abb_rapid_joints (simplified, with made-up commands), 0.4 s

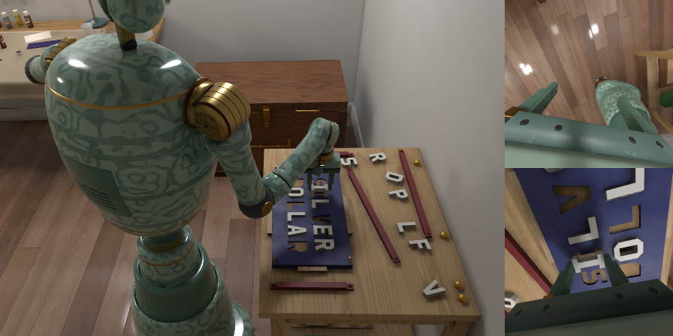R joints 9 6 13 103 59 -141 13, 376 -339 52, 0 0 -100, -50 86 0, 53. L joints 23 67 -46 108 87 -89 61, 349 383 73, 0 0 -100, 0 -100 0, 110. Torso joints 418. Base. Camera -609 -770 1055, 62 43 -65, 54 -84 -5
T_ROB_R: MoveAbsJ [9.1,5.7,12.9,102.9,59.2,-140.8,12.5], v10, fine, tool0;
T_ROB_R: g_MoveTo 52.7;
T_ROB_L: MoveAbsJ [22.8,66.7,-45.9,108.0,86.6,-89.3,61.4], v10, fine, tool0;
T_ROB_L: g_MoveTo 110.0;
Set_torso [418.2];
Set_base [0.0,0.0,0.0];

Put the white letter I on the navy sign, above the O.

T_ROB_R: MoveAbsJ [8.8,6.0,12.6,102.5,58.8,-139.6,12.1], v10, fine, tool0;
T_ROB_R: g_MoveTo 42.7;
Set_base [0.0,-0.1,0.0];
